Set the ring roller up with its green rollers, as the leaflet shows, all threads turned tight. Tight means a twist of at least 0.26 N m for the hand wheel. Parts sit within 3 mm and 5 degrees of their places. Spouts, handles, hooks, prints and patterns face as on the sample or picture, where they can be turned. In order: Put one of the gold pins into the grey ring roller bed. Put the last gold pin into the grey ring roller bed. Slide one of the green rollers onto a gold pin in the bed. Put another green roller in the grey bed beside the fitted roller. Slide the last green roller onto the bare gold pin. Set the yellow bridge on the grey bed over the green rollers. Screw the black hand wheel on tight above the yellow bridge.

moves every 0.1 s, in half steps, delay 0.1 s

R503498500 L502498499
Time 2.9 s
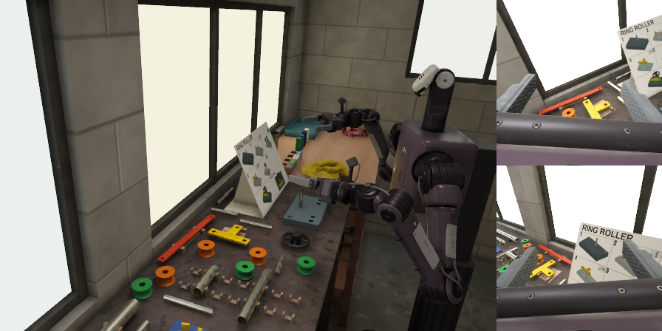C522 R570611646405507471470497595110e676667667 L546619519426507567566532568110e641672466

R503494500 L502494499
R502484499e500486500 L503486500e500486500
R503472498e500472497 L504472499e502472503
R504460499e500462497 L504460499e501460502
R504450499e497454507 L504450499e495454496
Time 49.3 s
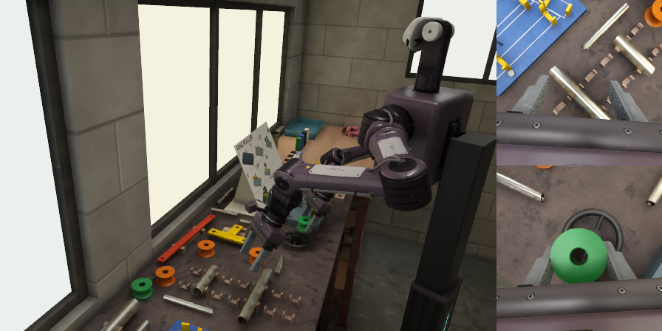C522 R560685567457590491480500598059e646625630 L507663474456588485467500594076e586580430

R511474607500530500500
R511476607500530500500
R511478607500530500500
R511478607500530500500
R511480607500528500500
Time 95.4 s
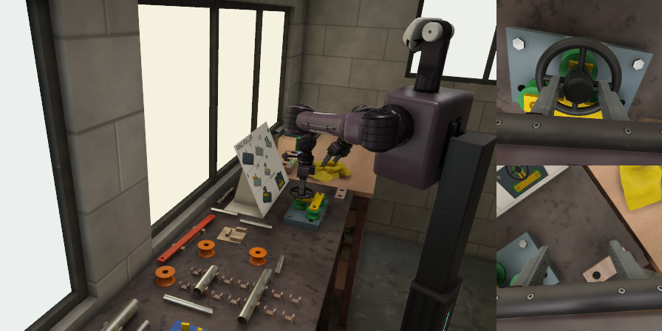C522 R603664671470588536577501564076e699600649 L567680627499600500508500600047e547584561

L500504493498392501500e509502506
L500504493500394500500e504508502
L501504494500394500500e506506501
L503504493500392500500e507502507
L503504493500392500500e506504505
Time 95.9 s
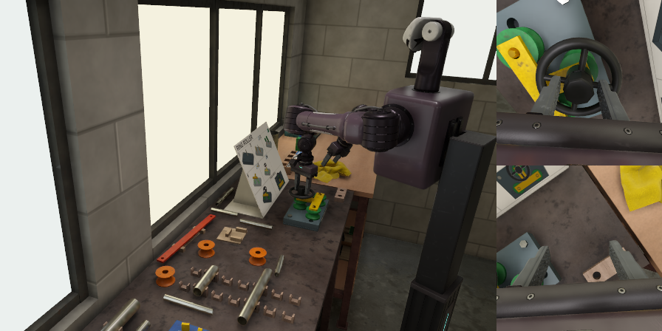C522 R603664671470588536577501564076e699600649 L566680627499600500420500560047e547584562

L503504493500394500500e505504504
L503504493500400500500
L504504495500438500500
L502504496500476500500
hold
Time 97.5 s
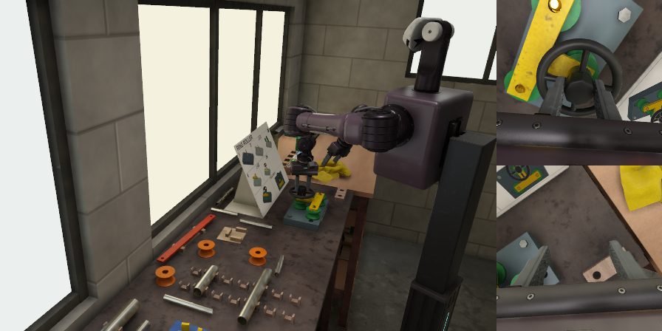C522 R603664671470588536577501564076e699600649 L566680627500600499401500510036e547582562

L502504496500608500500
L502504496500610500500
L502504496500610500500e516468516
L502504496499610498500
L502504496499610498500
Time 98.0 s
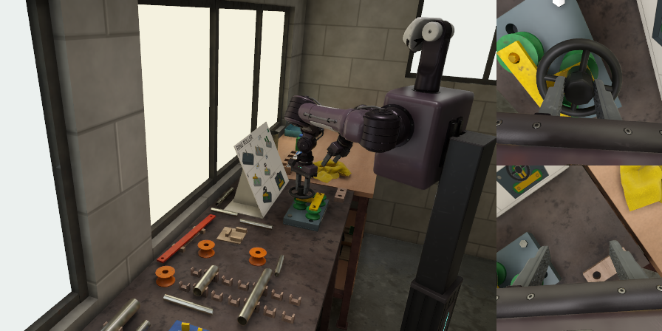C522 R603664671470588536577501564076e699600649 L566680627499600500456500590036e549574564

L502504496499610498500
L504504495499610498500e510492508
L504504495497610500500e510504508
L504504495497610500500e507506507
L504504495497610500500e507508507
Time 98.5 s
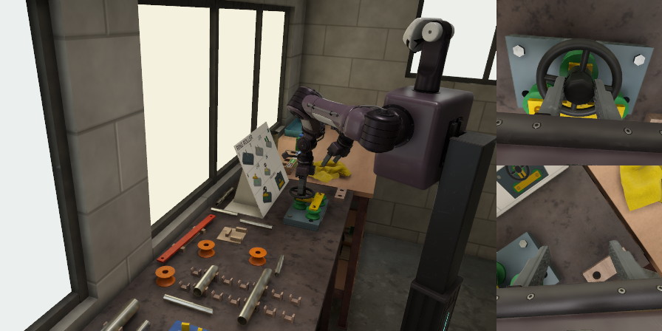C522 R603664671470588536577501564076e698601649 L566680627500600500555500584036e551570565

L503504493497610500500e506508505
L503504493498610501500e505510504
L503504493498610501500e509506506
L501504494498610501500e510502508
L501504494498610501500e510504508
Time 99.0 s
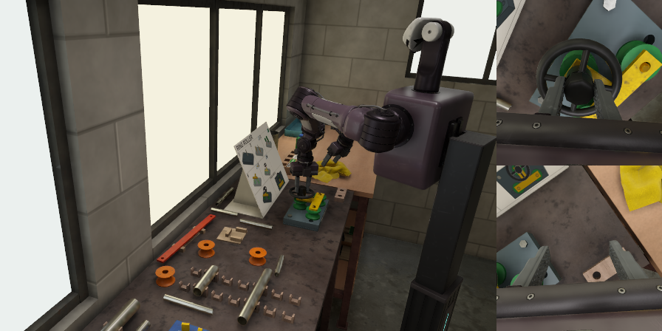C522 R603664671470588536577501564076e699600649 L566680627500600500600500496036e551570565

L501504494498610501500e509510506
L501504494498610501500e506510505
L501504494498608501500e503510505
L501504494498608501500e509508506
L501504494500610500500e508504504
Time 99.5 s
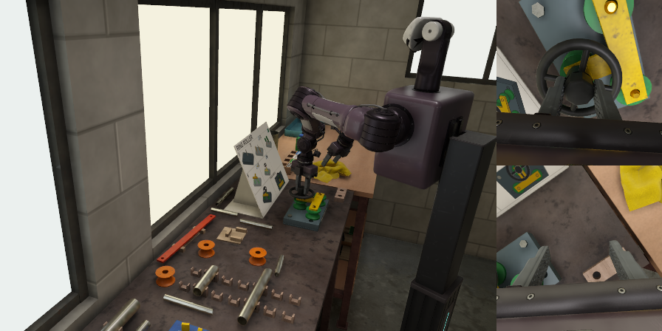C522 R603664671470588536577501564076e699601649 L566680627500600500548500412036e551571565

L501504494499602498500
L501504494499564498500
L501504494498524501500
hold
hold
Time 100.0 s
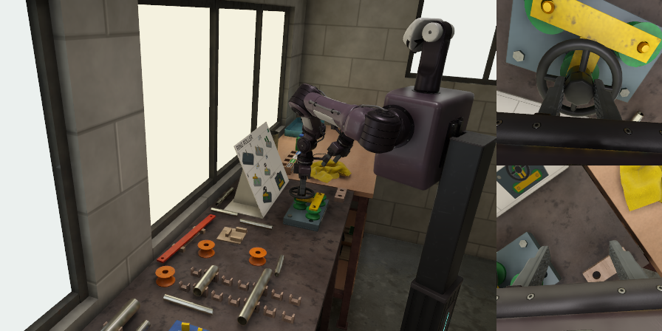C522 R603664671470588536577501564076e698601649 L566681627499600500491500400036e552568566

L501504494500500500512
hold
hold
hold
hold
L501504502500500500500
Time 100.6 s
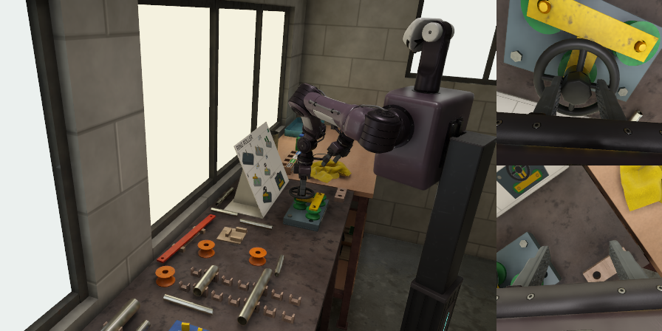C522 R603664670470588536577501564076e698601649 L566681627499600500491500400048e552568566

L502504499497492500500
L502504499500454500500
L502504499500414500500
L500504500500394500500
L499504498500390500500
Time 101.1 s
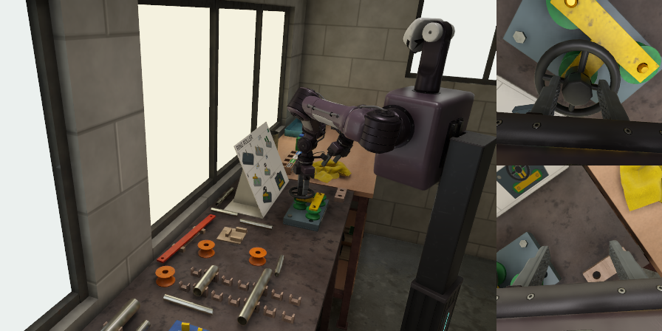C522 R603664671470588536577501564076e698601649 L567680627500600499542500409047e550573565

L498504497500388500500
L498504497500388500500
L498504497500388500500
L497504495500390500500
L498504494500390500500
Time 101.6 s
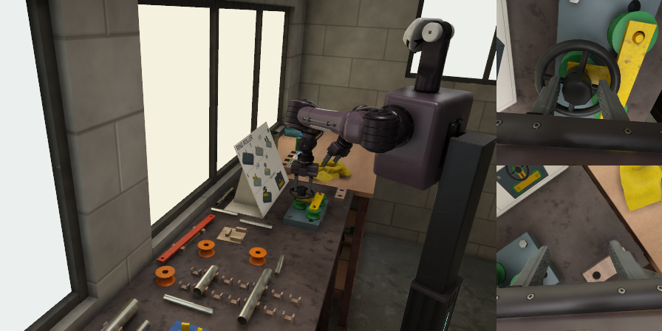C522 R603664671470588536577501564076e698601649 L567680627500600500599500490048e547582562

L498504494498388501500e507518503
L498504494498388501500e509510506
L500504493501390502500e503508500
L498506494501390502500e505502507
L499506496498388501500e510504508
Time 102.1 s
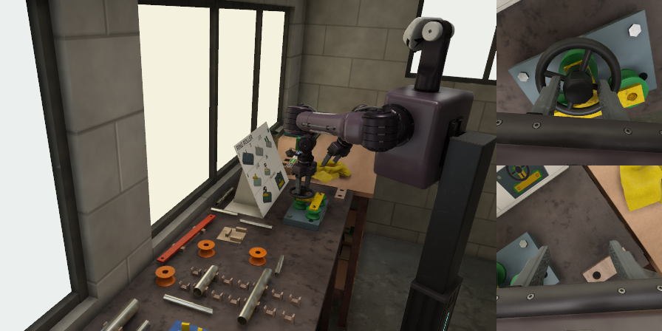C522 R603664671470588536577501564076e699601649 L567680627500600500560500580047e547584561

L498506494498388501500e508508504
L498506494498390501500e508502504
L498506494498390501500e508504504
L500506493498390501500e507508503
L500506493498388501500e508506504
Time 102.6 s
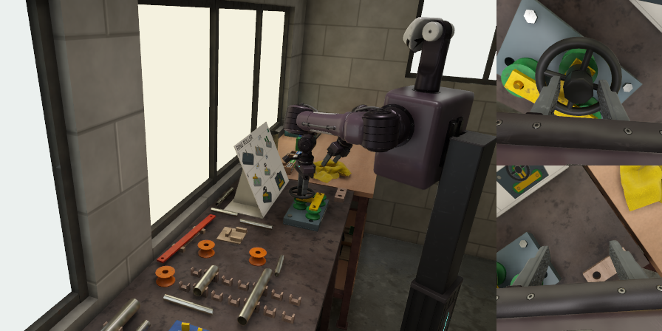C522 R603664671470588536577501564076e698601649 L567680627500600500462500592048e547584561

L500506493500388500500e505504504
L501506492500390500500e505504504
L501506492500390500500e506506505
L501506492500390500500e505506504
L503506493500390500500e506506505
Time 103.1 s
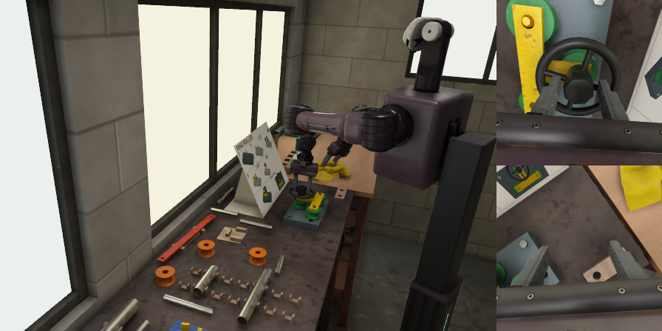C522 R603664671470588536577501564076e699600649 L566680627500600500401500515047e547584561

L503506493500390500500e506506505
L504506495500388500500e507510507
L504506495500388500500
L504506495500398500500
L504506495498436501500
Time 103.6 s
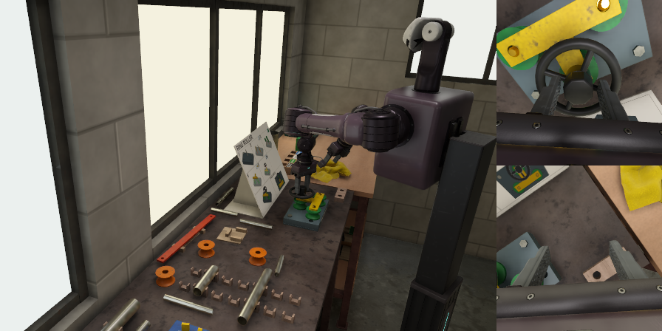C522 R603664671470588536577501564076e699601649 L566680627500600500435500424047e546587560

L502506496498476501500
hold
L500508497500498500500
L500508497500498500483
hold
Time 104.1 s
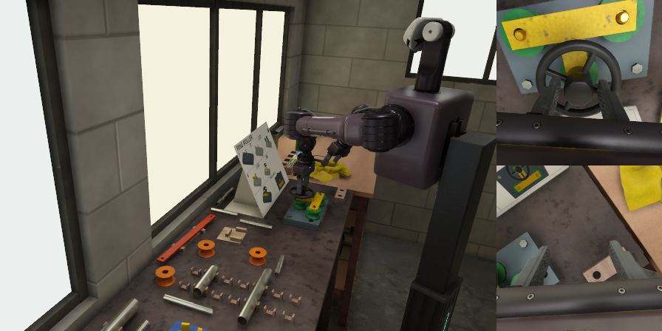C522 R603664671470588536577501564076e699601649 L567680627500600500443500418047e547588560

hold
hold
hold
hold
L499506496498506501500
L499508496498544501500
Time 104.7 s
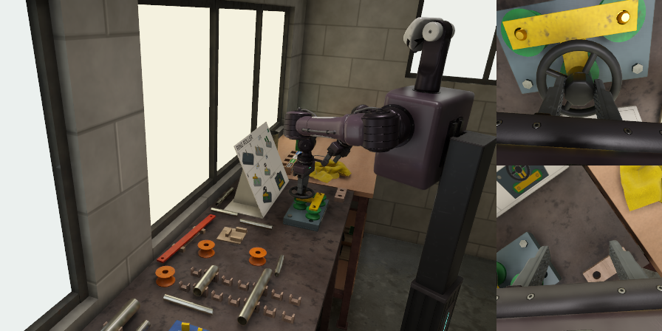C522 R603664671470588536577501564076e699601649 L567680627500600500442500418036e547588560

L499508496500584500500e507480510
L500508497500604500500e509474513
L500508497500608500500e510476515
L500508497500606500500e510478510
L500508497500606500500e512476514
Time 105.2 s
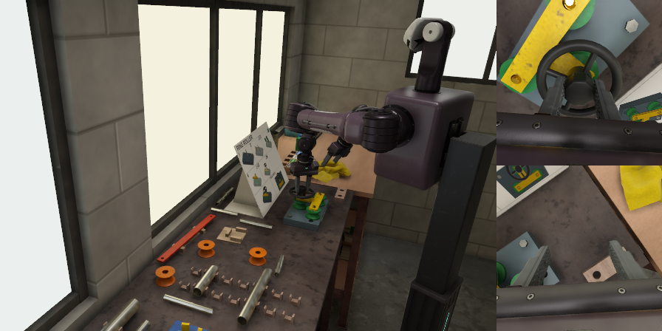C522 R603664671470588536577501564076e698601649 L566680627500600500400500495036e547581562

L502508499500606500500
L503508498500606500500
L503508498500608500500
L503508498500608500500
L503508498500606500500
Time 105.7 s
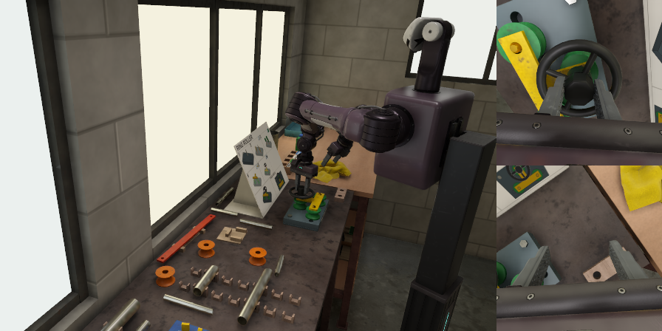C522 R603664671470588536577501564076e698601649 L566680627500600500442500581036e550573564

L505508497499606498500e512490511
L505508497499608498500e510500508
L504508495497608500500e507508507
L504508495497606500500e507508507
L504508495497606500500e507508507
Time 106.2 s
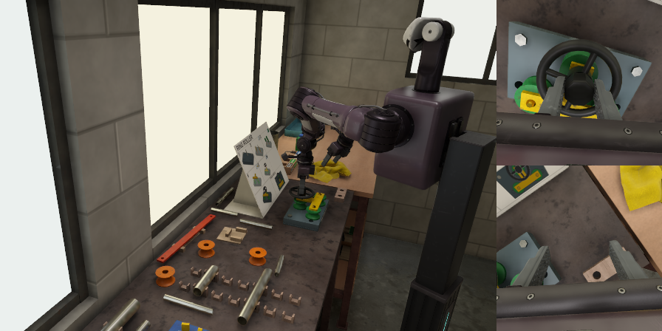C522 R603664671470588536577501564076e699601649 L566680627499600500536500593036e551571565

L505508494497608500500e505510507
L505508494497606500500e507508507
L504508492497606500500e507506507
L503508493497606500500e507508507
L503508493498606501500e507504507
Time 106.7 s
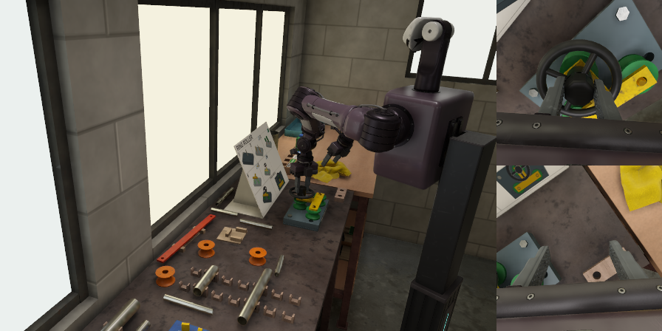C522 R603664671470588536577501564076e699600649 L566680627500600500598500520036e551571565

L503508493498608501500e505506507
L503508493498608501500e506510505
L503508493498606501500e506512505
L501508492498606501500e506508505
L500508493498604501500e503512505
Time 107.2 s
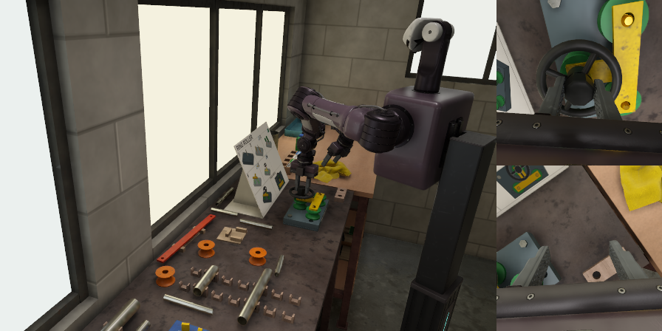C522 R603664671469588536577501564076e699601649 L567680627500600500570500428036e551570565

L500506493498594501500e505512504
L500506493500582500500
L501506494500576500500e509500506
L501506494498574501500
L499506496498574501500
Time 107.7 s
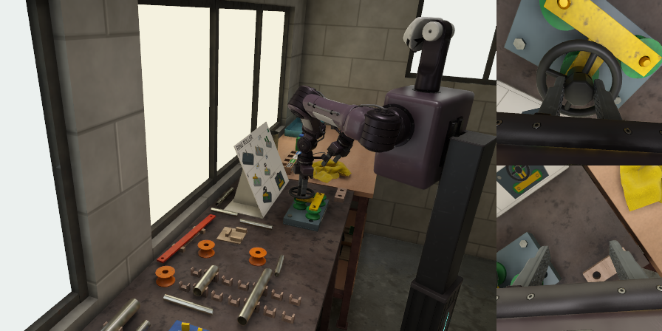C522 R603664671470588536577501564076e699600649 L567681627500600500499500400036e552569566

L499506496497570500500
L499506496498544501500
hold
hold
hold
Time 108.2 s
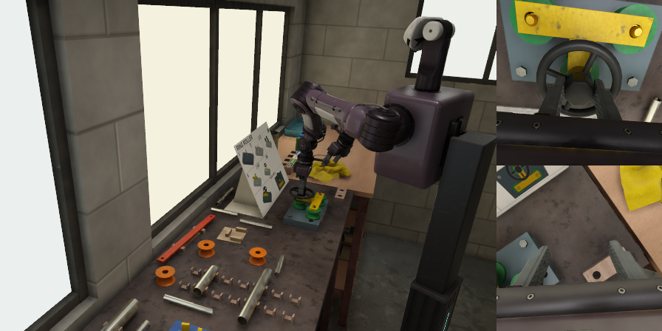C522 R603664671470588536577501564076e699600649 L567681627500600500466500406036e553566567

L499506496498500501511
hold
hold
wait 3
L503506500500492500500
L503506500500456500500
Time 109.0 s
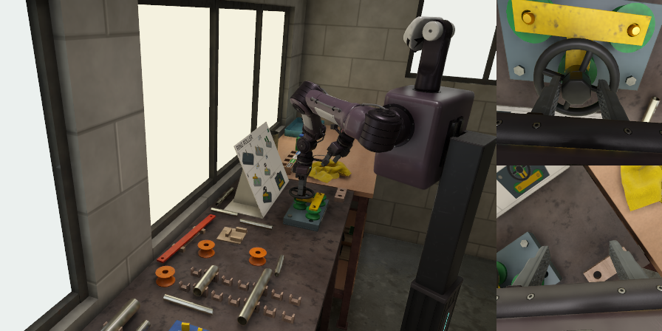C522 R603664670470588536577501564076e699600649 L566681626499600500467500406046e553566566

L503506500500416500500
L503506500500396500500
L503506500500392500500
L501506502500392500500
L500506500500392500500
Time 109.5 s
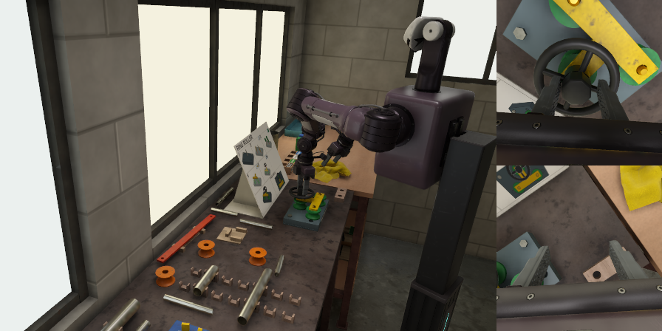C522 R603664671470588536577501564076e699600649 L567680626500600500546500411046e549574564

L498506501500392500500
L499506498500392500500
L498508497500392500500
L498508497500394500500
L498508497500392500500e501526494
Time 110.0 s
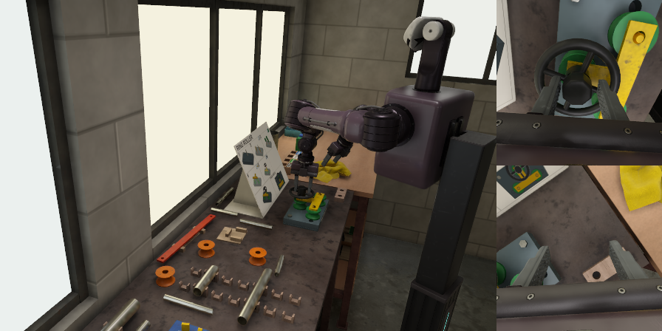C522 R603664671470588536577501564076e699600649 L567680627500600499600500491047e547583562

L498508494500400500500e503516500
L498508494500436500500
hold
hold
hold
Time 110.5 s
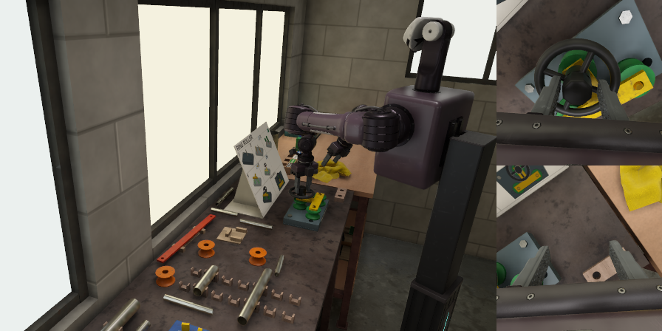C522 R603664671469588536577501564076e698601649 L567680627500600500588500547047e547584562

L497508492498498501483
hold
hold
hold
hold
L501508494500500500500
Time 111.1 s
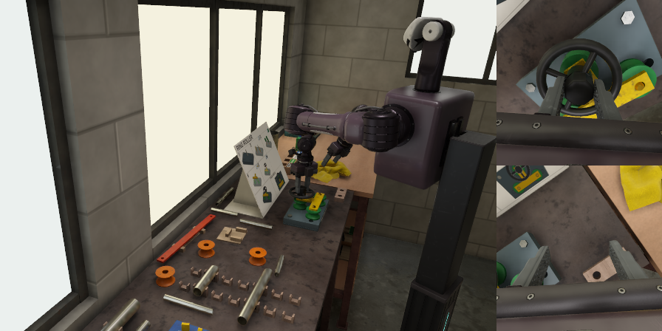C522 R603664671470588536577501564076e698601649 L566680627500600499588501548036e547584562

L501508494500518500500
L501508494500548500500
L501508494500570500500
L501508494500576500500
L501508494500576500500
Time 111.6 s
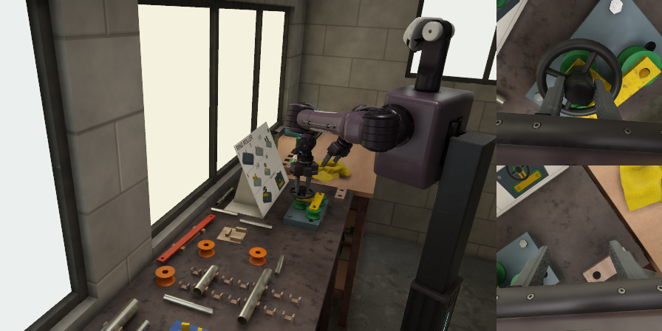C522 R603664671470588536577501564076e699601649 L566680627499600500599501511036e547581562

L501508494500574500500
L501508494500574500500
L501508494499574498500
L501508494499558498500
L501508494499528498500
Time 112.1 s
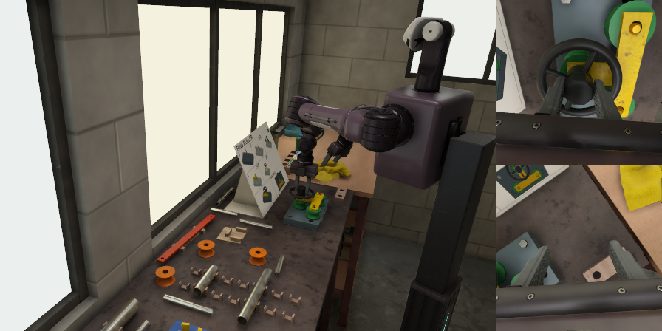C522 R603664671470588536577501564076e699601649 L566680627499600500584501446036e549576564

hold
hold
L501508494499524498490
L501508494499548498500
L501508494499556498500
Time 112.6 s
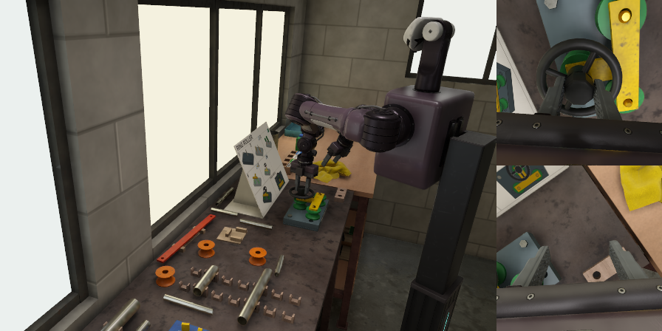C522 R603664671470588536577501564076e698601649 L566680627499600500573500431036e549574564

L501508494497552500500
L501508494497532500500
hold
hold
hold
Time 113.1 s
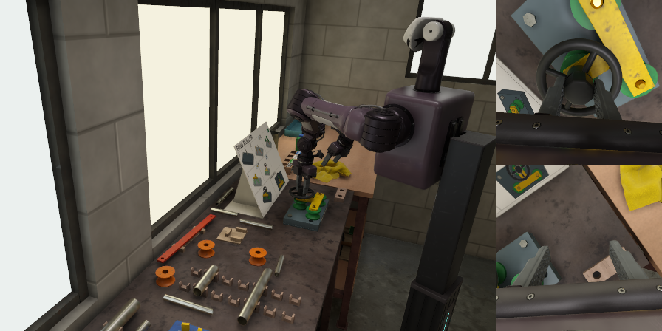C522 R603664671470588536577501564076e698601649 L566680627499600500549500413035e550572565

hold
hold
L501508494499524498500
L501508494499548498500
L501508494497556500500e508502509
L501508494497552500500e510506508
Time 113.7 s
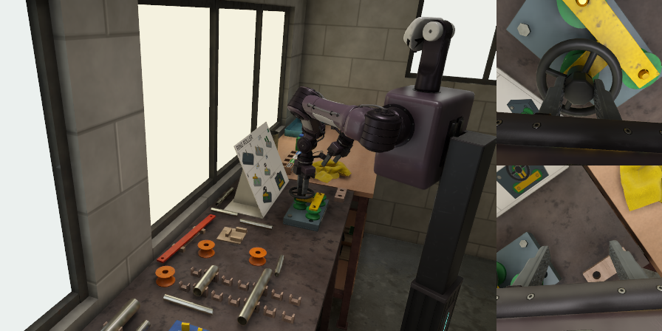C522 R603664671470588536577501564076e698601649 L566680627499600500523500403035e551571565

L501508494497532500500
hold
hold
L501508494497524500500
L501508494497548500500
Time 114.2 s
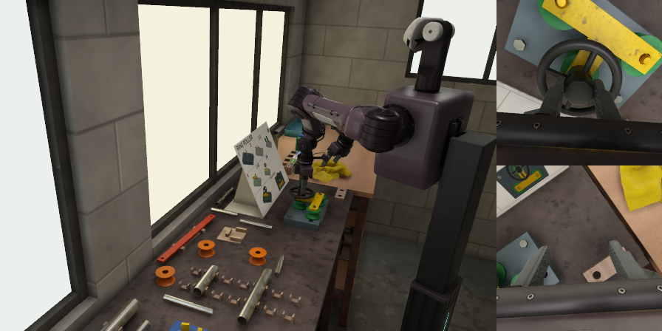C522 R603664671470588536577501564076e698601649 L566681627499600500503500400035e551570566

L501508494497556500500
L501506494497552500500
L501506494497532500500
hold
hold
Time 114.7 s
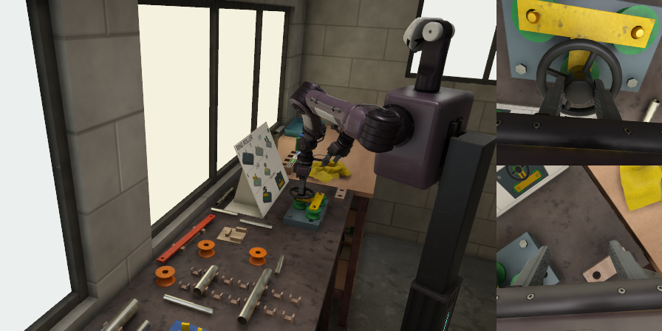C522 R603664671470588536577501564076e698601649 L566681627500600501468500405035e553566566

L501506494497500500512
hold
hold
hold
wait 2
L499506491498492501500
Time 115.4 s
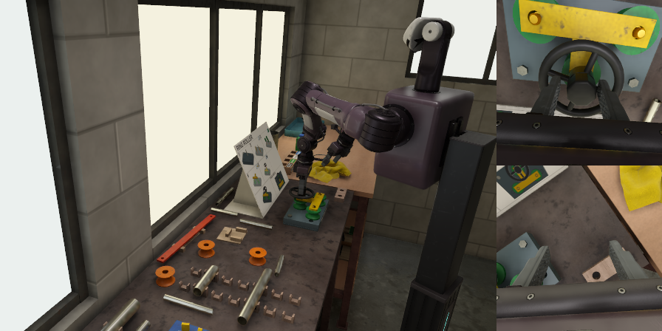C522 R603664671470588536577501564076e699601649 L567681628500600500468500405047e553566567

L499506491498454501500
L499506491500414500500
L497506492498394501500
L500506493497390500500
L501506492500390500500
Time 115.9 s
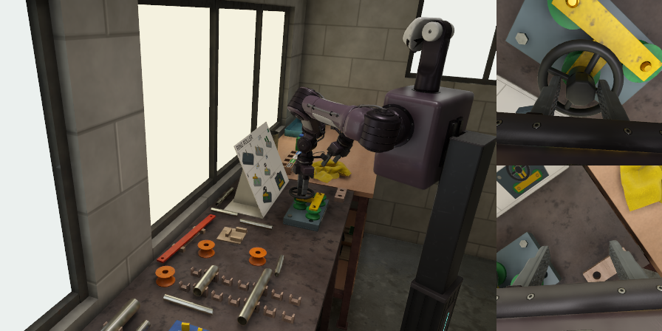C522 R603664671470588536577501564076e698601649 L567681628500600500540500408047e550573565

L499506491500390500500
L499506491499390498500
L500506490497398500500
L500506490497434500500
hold
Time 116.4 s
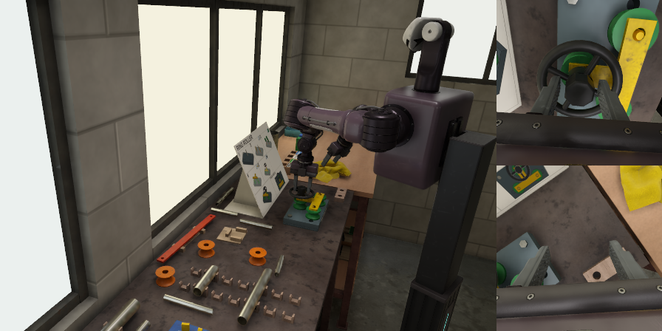C522 R603664671470588536577501564076e698601649 L566681628499600500596501473048e547580562

hold
hold
L503506491497500500460
L503506491497500500460
L503506491499500498460
hold
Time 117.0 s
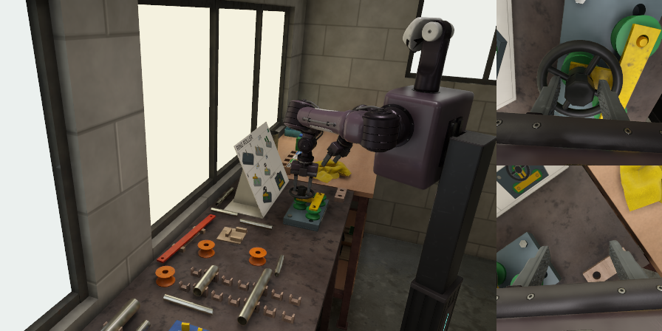C522 R603664671470588536577501564076e699601649 L566681628499600500597501474045e547580562

L501506492499500498462
hold
L501508492497502500500
L501508492497522500500
L501508492497544500500
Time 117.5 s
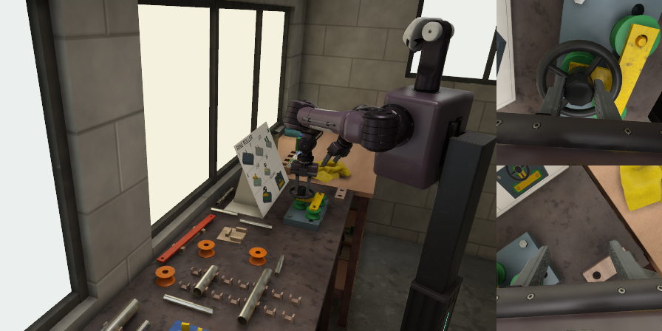C522 R603664671470588536577501564076e699601649 L567680628499600500596501472035e547580563

L501508492497554500500
L501508492497552500500
L500506493497532500500
L500506493497512500500
hold
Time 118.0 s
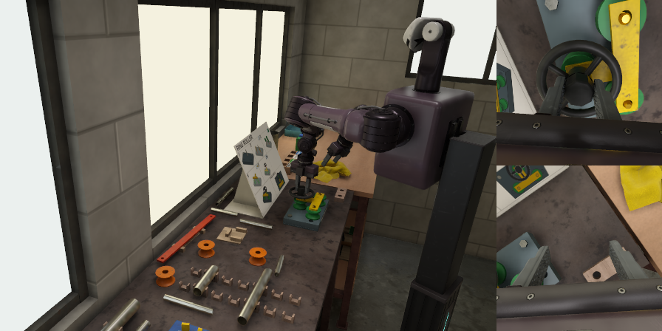C522 R603664671470588536577501564076e698601649 L567681627499600501579501438035e548577563

hold
L500506493497500500512
hold
hold
hold
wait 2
